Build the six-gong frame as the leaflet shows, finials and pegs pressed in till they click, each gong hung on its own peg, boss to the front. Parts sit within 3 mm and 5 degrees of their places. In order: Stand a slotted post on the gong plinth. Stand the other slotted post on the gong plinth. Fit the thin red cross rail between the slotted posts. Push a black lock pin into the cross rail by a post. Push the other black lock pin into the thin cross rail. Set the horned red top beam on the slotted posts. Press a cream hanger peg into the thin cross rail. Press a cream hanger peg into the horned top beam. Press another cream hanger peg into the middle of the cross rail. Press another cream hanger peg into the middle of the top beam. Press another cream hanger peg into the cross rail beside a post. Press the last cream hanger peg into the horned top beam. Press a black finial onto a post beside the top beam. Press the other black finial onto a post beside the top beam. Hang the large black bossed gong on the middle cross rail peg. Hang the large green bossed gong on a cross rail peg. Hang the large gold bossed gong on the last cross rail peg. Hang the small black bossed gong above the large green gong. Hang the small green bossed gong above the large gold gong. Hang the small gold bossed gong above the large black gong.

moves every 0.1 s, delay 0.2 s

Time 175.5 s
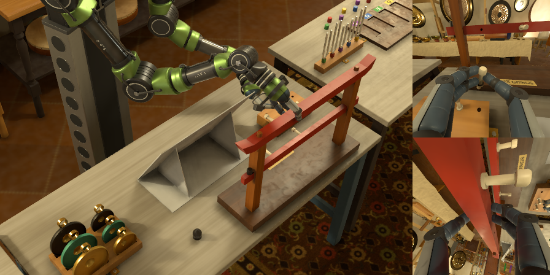C546 R564804566554584499448534579031t500476645i512524646m488524646e450798595 L565859637577511437436514425005t500511645i512489647m488489646e462811697

L499462478509530467500
L499463478509530467500
L499464477509530467500
L499464477509530467500
L500465476509530467500
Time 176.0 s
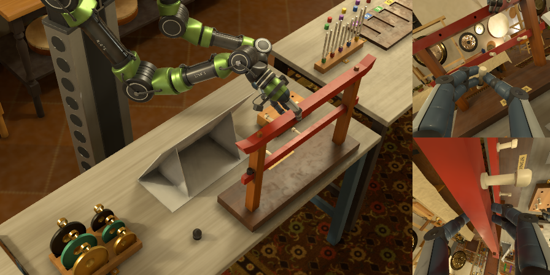C546 R565804566554584499448534579031t500476645i512524646m488524646e450798595 L563841628547492412427553456005t500511645i512489647m488489646e472810695

L501465475509530467500
L501465474509530467500
L502465473509530467500
L503465471509530467500
L506465469509530467500
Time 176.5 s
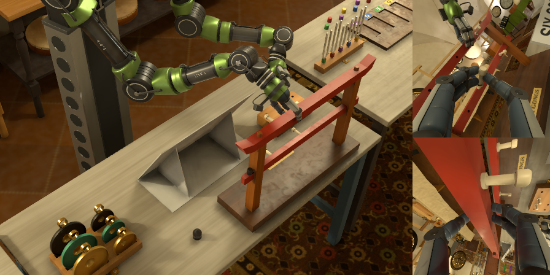C546 R565804566554584499448534579031t500476645i512524646m488524646e450798595 L561826618504493400449585491005t500511645i512489647m488489646e488807692

L508466466509530467500
L513468463509529468500t500491497i500512495m500507497
L517472460508528469500
L521479462507523475500
L522487467505517481500
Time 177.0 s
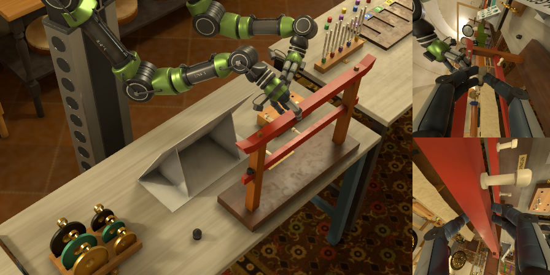C546 R565804566554584499448534579031t500476645i512524646m488524646e450798595 L562811605462515409498599517005t500511645i512489647m488489646e505799682

L520493474503510489500
L517498481
L512500489
L508502494
hold
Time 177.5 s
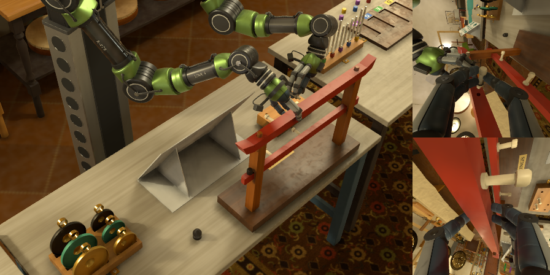C546 R565804566554584499448534579031t500476645i512524646m488524646e450798595 L568805594448532421526594520005t500511645i512489647m488490646e519788671

L503502498
hold
hold
hold
hold
hold
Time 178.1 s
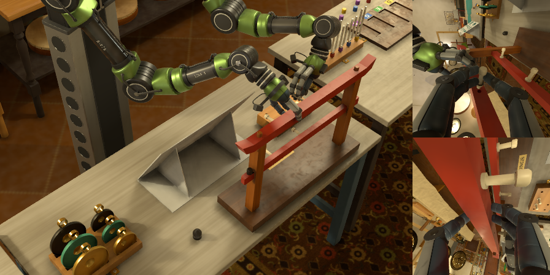C546 R565804566554584499448534579031t500476645i512524646m488524646e450798595 L570805591448533421527594521005t500511645i512489647m488490646e520786669

hold
L503502500
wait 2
L503501500501498501500
L504501499503496502500
L504501498504495503500
L505502498504495504500
L506502497
L507502496
L507502495
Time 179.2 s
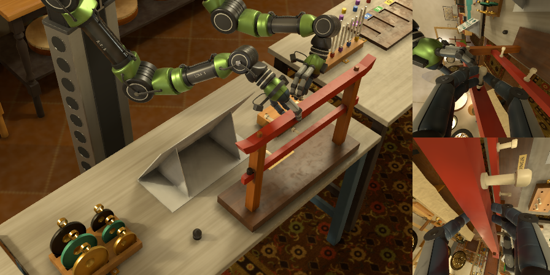C546 R565804566554584499448534579031t500476645i512524646m488524646e450798595 L571805591451534420524594525005t500511645i512489647m488490646e520786669

L507502495
L506502496
L505502497
hold
hold
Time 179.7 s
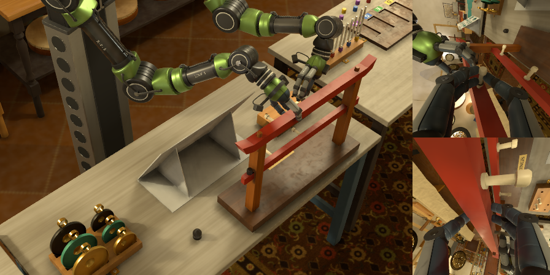C546 R565804566554584499448534579031t500476645i512524646m488524646e450798595 L572805590451534420522594526005t500511645i512489647m488490646e522784668

L503502499
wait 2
L505502497t500485493i500516492m500510496
L507502495t500481490i500520490m500513494
L509502492
L510501491m500514494
L511502490500499500500t500482491
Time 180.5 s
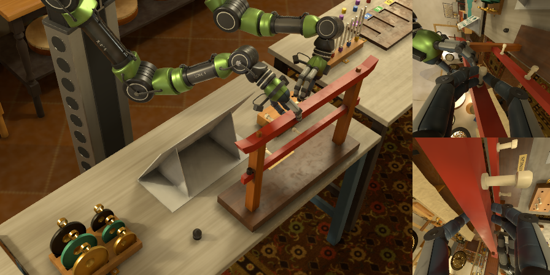C546 R565804566554584499449533579031t500475645i512524646m488524646e450798595 L573805589451534420522594526004t500511645i512489647m488490646e522783667

Ri500484495m500487497 L511502490
hold
hold
Ri500487496m500490497 L503502499
L499502503
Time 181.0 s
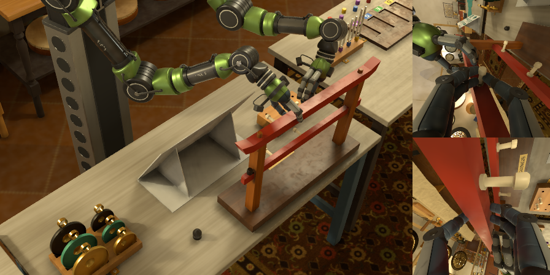C546 R565804566554584499449533579032t500473645i512522646m488521646e450798595 L575805586451534420522594526004t500510645i512489647m488490646e525780666

L497502506
L496502507
hold
Ri500485495m500486496 L499502504
hold
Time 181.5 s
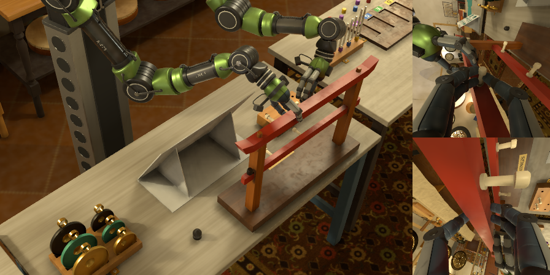C546 R565804566554584499449533579031t500475645i512523646m488523646e450798595 L574805587452534419522594526004t500510645i512489647m488490646e523782667

hold
hold
Rt500510497i500491498m500492498 Lt500491496i500511495m500507497
Rt500499500i500499500m500499500 Lt500501500i500501500m500501500
Rt500498500i500501500m500501500 Lt500501500i500499500m500498500
Rt500497500i500502500m500502500 Lt500502500i500497500m500497500
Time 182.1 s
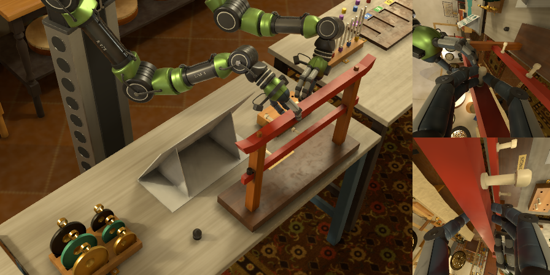C546 R564804566554584499448533579032t500475645i512524646m488525646e450798595 L574805588452534419522594526004t500511645i512489647m488490646e523783667

Rt500497500i500504500m500504500 Lt500503500i500496500m500496500
Rt500494500i500507500m500507500 Lt500508500i500492499m500492500
Rt500494500i500507500 Lt500508500
Ri500504500 Li500495499
Li500498500m500497501
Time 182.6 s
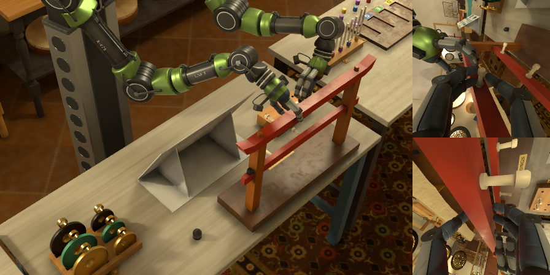C546 R565804566554584499449534579043t500470645i512530646m488530646e450798595 L573805588452534419522594526016t500517645i512483647m488484646e522783667

hold
R500499500 L504501503
R496493500 L508498509
R491485501t500499500i500501500m500501500 L514495519500499501500
R486477501 L519491529499497503500
R492474509 L519496540497492509500
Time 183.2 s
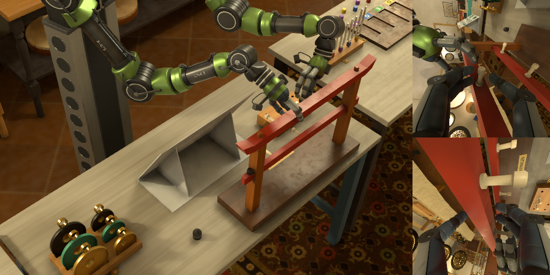C546 R564802566554584499449534579049t500466645i512533646m488533646e450798595 L574804590452534419522594526025t500521645i512479647m488480647e523783668

R507477522 L515506550495484518500
R526481535500500500500 L507521556493477525500
R542481545 L499534557491473530500
R550487547 L491543555490471532500
R553495546 L485549551490470533500
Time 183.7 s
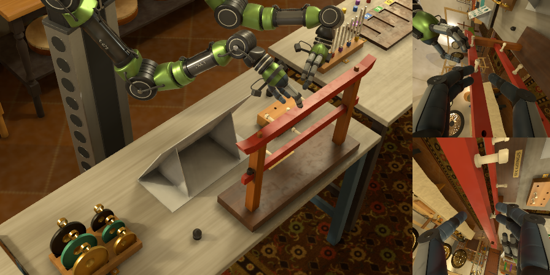C546 R564793573554584499449534579051t500466645i512533646m488533646e452797597 L579805606462522410500597523025t500521645i512479647m488480647e523787677

R549509538 L481553547490470533500
R542520527 L478555545490470532500
R533527516 L477556543490470532500
R526528508 L476556542490470532500
R520527503 L477556541490469533500
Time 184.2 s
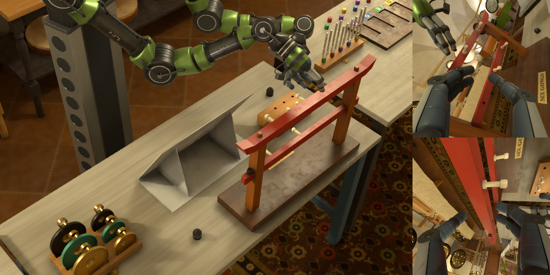C546 R581792588554584499449534579051t500466645i512533646m488533646e465787603 L574821624493501400457590503025t500521645i512479647m488480647e502802691

R518525501 L477557540490469533500
R514522500 L477558539490469533500
R511516500 L478558538490470532500
L480557536490470532500
L482557534491470532500
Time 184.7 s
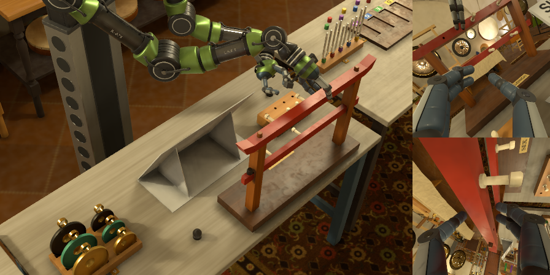C546 R589803590554584499449534579051t500466645i512533646m488533646e469784604 L564844642540494409427559464025t500521645i512479647m488480647e478810697

L486556530491469533500
L492555526491469532500
L501550517491471530500
L512542507492474527500
L518532498494480521500
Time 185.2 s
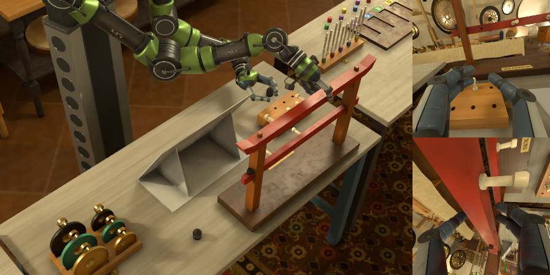C546 R590804589554584499449534579051t500466645i512533646m488533646e469784604 L559863653571507430430524432025t500521645i512480647m488480647e462811696

L519521493496488513500
L516513493498494507500
L511507495
L507505497
hold
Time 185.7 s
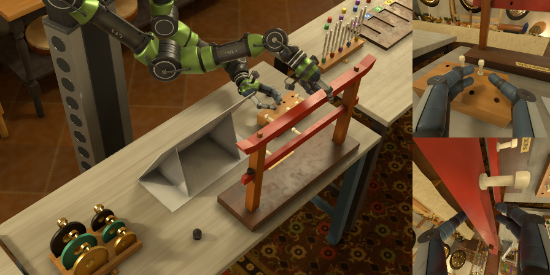C546 R590804589554584499449534579051t500466645i512533646m488533646e469783604 L565875654583522448447500415025t500521645i512480647m488480647e462811696

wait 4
L501503501
hold
hold
hold
R503503500t500504500i500496500m500496500 L505504498
Rt500511500i500488500m500489500 L509506495
Rm500489500 L515507491
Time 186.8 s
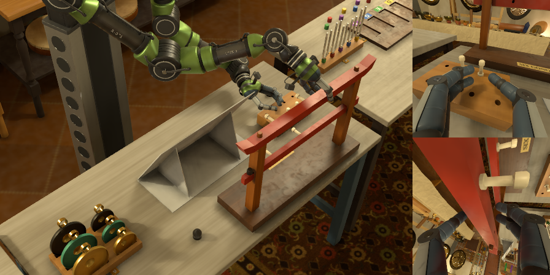C546 R590804589554584499449534579051t500466645i512533646m488533646e469784604 L566875653583522449447500415025t500521645i512480647m488480647e464811697

Rt500511500i500488500m500489500 L519508488
R503502501t500501500i500500499m500501500 L522509487
Rt500504498i500497498m500498499 L522510487t500497501i500504500m500505500
Rt500509497i500494498m500495498 L517508490t500496501i500505500
Rt500509497i500493498 L511506494i500505500m500506500
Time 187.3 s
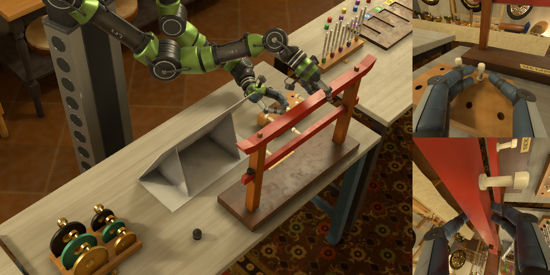C546 R590804589554584499449534579035t500473646i512525647m488525647e469783604 L570877650583522449447500415025t500521645i512480647m488480647e470810696

Rt500510497i500491498m500492498 Lt500495500i500505500m500506500
Lt500494500i500505500m500506500
Lt500494500i500505500m500506500
Rt500509498 Lt500494500i500505500m500506500
Lt500499500i500503500m500506500
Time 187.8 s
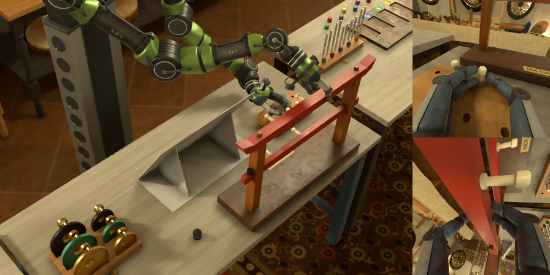C546 R590804590554584499449534579033t500475644i512525646m488525646e469783604 L574878648583522449447500415010t500514646i512487647m488488647e475810696

Lt500496499i500503499m500503499
Lt500492496i500506497m500505497
Lt500488494i500508496m500507496
Lt500488494i500509496m500508496
L502502501m500509496
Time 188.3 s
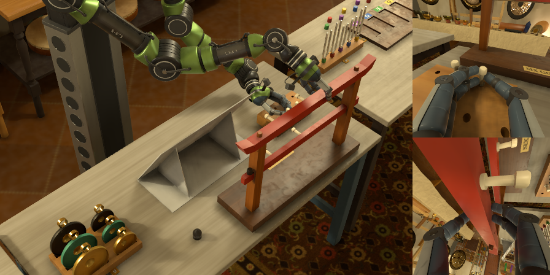C546 R590804590554584499449534579033t500475645i512525646m488525646e469783604 L574878648583522449447500415006t500512646i512488647m488491647e475810696

L502497501t500490496
L502491501
L502482500501500499500
L502475500502503498500
L503469499506510492500
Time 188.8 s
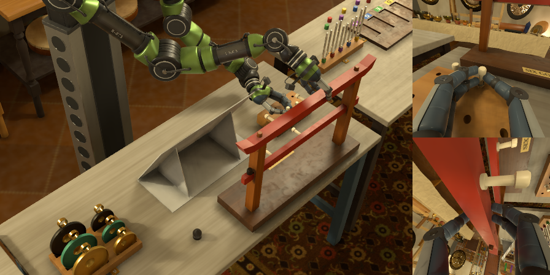C546 R590804590554584499449534579033t500475645i512525646m488525646e469783604 L574876648583523449447500415005t500511645i512488647m488491647e474810696

L504467497511518486500
L506469495516525480500
L508473493519530477500
L509478491520532476500
L510481490521532476500
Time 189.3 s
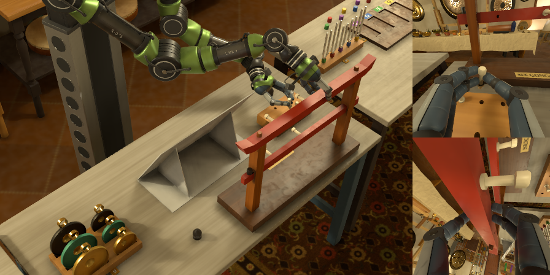C546 R590804590554584499449534579033t500475645i512525646m488525646e469783604 L575863646575518436434519428005t500511645i512488647m488491647e471810696

L510484489521532476500
L510485489521532476500
L510487488521533476500
L511487488521533476500
L511488487521533475500
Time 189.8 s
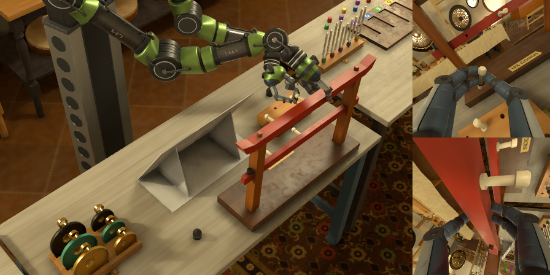C546 R590804590554584499449534579033t500475645i512525646m488525646e469783604 L577855641547519414424559471005t500511645i512488647m488491647e484808696

L511489487521532475500
L511489486521532475500
L511489485521532476500
L511489485521532476500
L511489484521532476500
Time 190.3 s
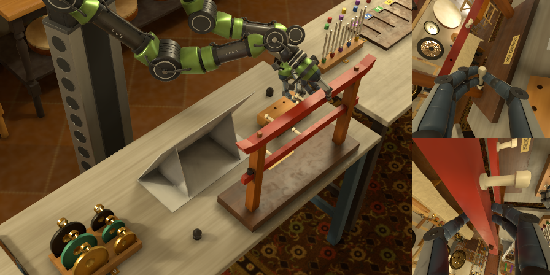C546 R590804590554584499449534579033t500475645i512525646m488525646e469783604 L580850636516534407448582521005t500511645i512488647m488491647e497804694

L512489484521532476500
L512489483521532475500
L512490482521532475500
L512490480521532475500
L514490479521532475500
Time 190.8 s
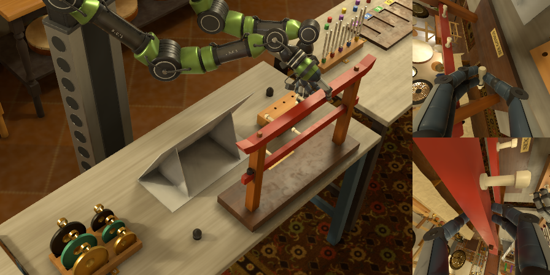C546 R590804590554584499449534579033t500475645i512525646m488525646e469784604 L583845630492558419494581559005t500511645i512488647m488491647e507799687

L515490477521532475500
L517492475521531476500
L519493473520530477500
L521495472517526480500
L521497473513521484500
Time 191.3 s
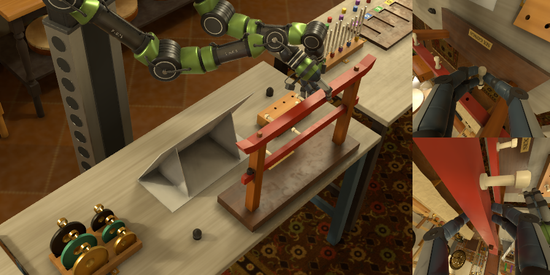C546 R590804590554584499449534579033t500475645i512525646m488525646e469784604 L588842622486582445546555570005t500511645i512488647m488491647e511795677

L519499477509513490500
L516501483t500491497i500510496
L512501489
L508502494500501499500
hold
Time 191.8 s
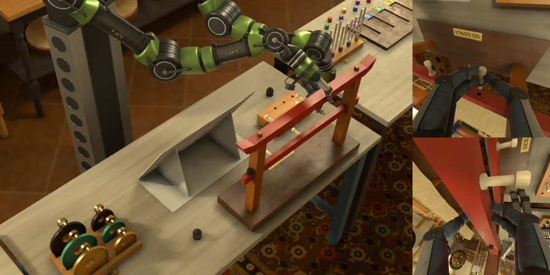C546 R590804589554584499449534579033t500475645i512525646m488525646e469784604 L595840614490591461569535564005t500511645i512488647m488491647e515789667

hold
L502502499
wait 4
L503502500
hold
hold
L502502500
hold
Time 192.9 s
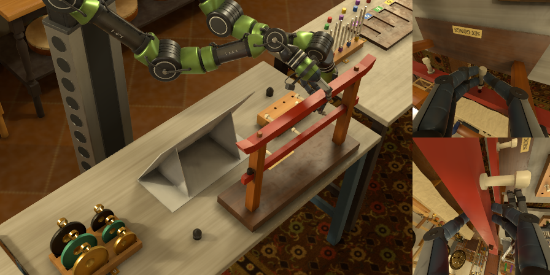C546 R590804590554584499449534579033t500475645i512525646m488525646e469784604 L596840612490591461570535563005t500512646i512488647m488491647e517788666

hold
L503502499499498499500
L504501497499497499500
L505501496
L506501495
L507502495
L507502495
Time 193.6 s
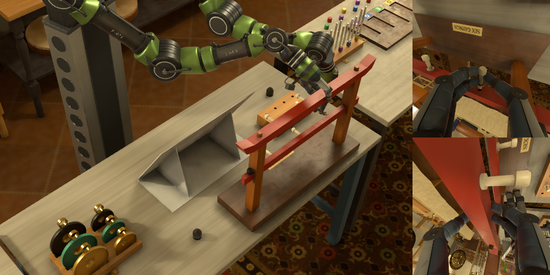C546 R590804590554584499449534579033t500475645i512525646m488525646e469784604 L597840612492591460568534564005t500512646i512488647m488491647e516788666

L506502496
L505502497
hold
L504502498499500499500
hold
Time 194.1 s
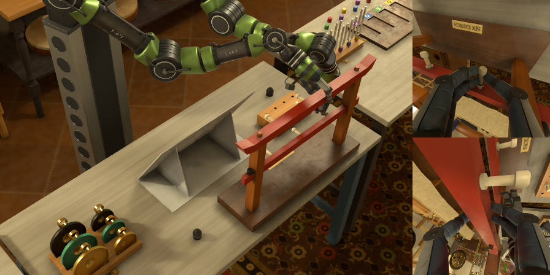C546 R590804590554584499449534579033t500474645i512525646m488525646e469784604 L598840610492591460568534565005t500512646i512489647m488491647e518786665

hold
L503502499
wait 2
Rt500512496i500491498m500491497 L505502497t500488495i500512495m500511495
Rt500519493i500486496m500485495 L506502495t500482491i500517492m500516492
Rt500520493i500485496 L508502492t500481490
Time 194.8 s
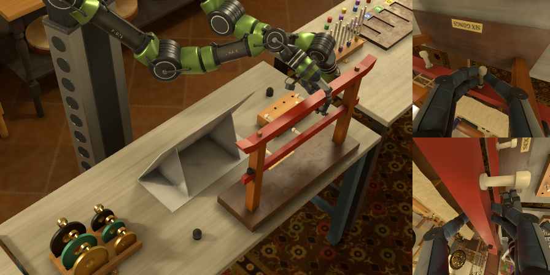C546 R590804590554584499449534579033t500474645i512525646m488525646e469783604 L598840610493591459569534564005t500512646i512489647m488491647e518786665

Rt500520493i500484496m500485496 L509502491t500481490i500518492m500516492
Rt500520493 L510502490
L511501490
L510501491
hold
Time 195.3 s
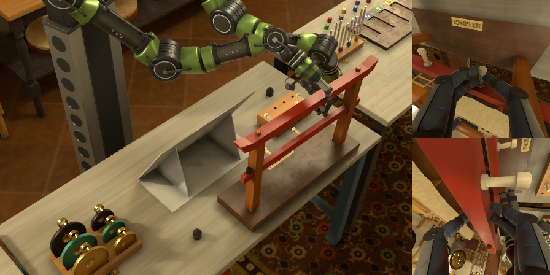C546 R590804589554584499449534579032t500475645i512524646m488523646e470783604 L599840609492591459568534564004t500511645i512489646m488491646e520784664

L504502497t500480490i500516493m500516493
L501502501
L499502503
L498502504
L498502504
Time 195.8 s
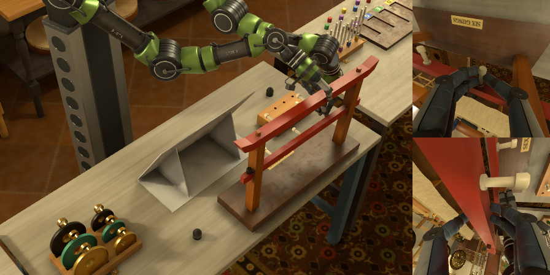C546 R590804589554584499449534579032t500474645i512523646m488522646e470783604 L600840608492591460568534564004t500510645i512489646m488491646e521783663

hold
L500502502
hold
hold
Lt500485493i500513495m500512495
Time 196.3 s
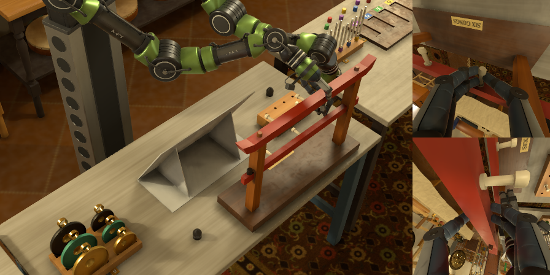C546 R590804590554584499449534579031t500475645i512523647m488523646e469784604 L599840609493591459569534564004t500510645i512489647m488491646e519785664

Lt500495498i500504499m500504499
Lt500501500i500499500m500499500
Lt500502500i500498500m500498500
Lt500503500i500497500m500497500
Lt500504500i500496500m500496500
Lt500509500i500493500m500491500
Lt500507500i500495499
hold
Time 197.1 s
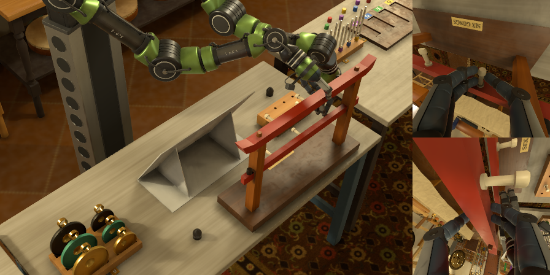C546 R590804590554584499449534579031t500475645i512523647m488523646e469784604 L599840609493591459569534564011t500514645i512485647m488488647e519785664

Li500499500
L502501500
L503495503
L503488507500500501500
L504478512498499502500
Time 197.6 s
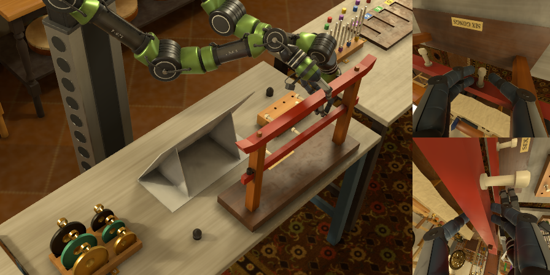C546 R590804590554584499449534579031t500475645i512523647m488523646e469783604 L599840609493591459569534564024t500521645i512480647m488480647e519785664

L504471517495497503500
L500472525486492507500
L494479531478486512500
L488493536472481516500
L484505536470479519500
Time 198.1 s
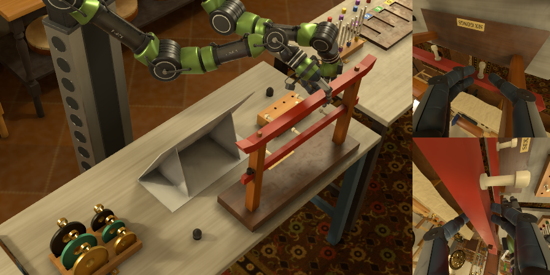C546 R590804590554584499449534579031t500475645i512523647m488523646e469783604 L600831613492589454566539564024t500521645i512480647m488480647e519787668

L481515534469477520500
L479521532470476520500
L478524530471474521500
L478527529472474521500
L478528528473473522500
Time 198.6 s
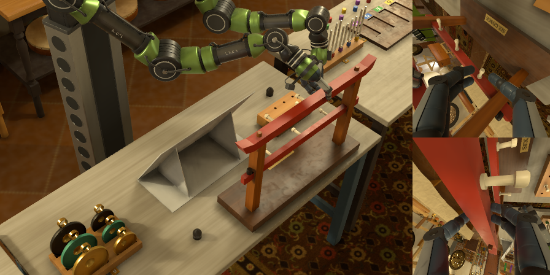C546 R590804590554584499449534579031t500475645i512523647m488523646e469784604 L594830625492565425538572558024t500521645i512480647m488480647e511796683

L478530527473473522500
L478530526474472522500
L478530525475472523500
L478530524476472523500
L479530523476472524500
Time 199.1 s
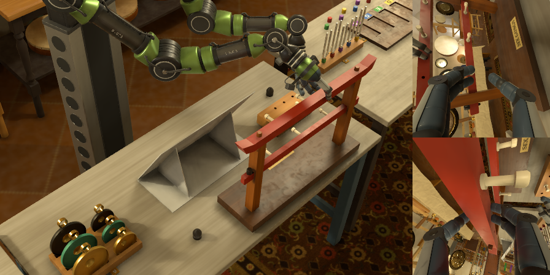C546 R590804590554584499449534579031t500475645i512523647m488523646e469783604 L584840636512529405493596529024t500521645i512480647m488480647e495805693

L479531523477472524500
L480531522477472525500
L480530522477473525500
L481529521477473525500
L482529520477473525500
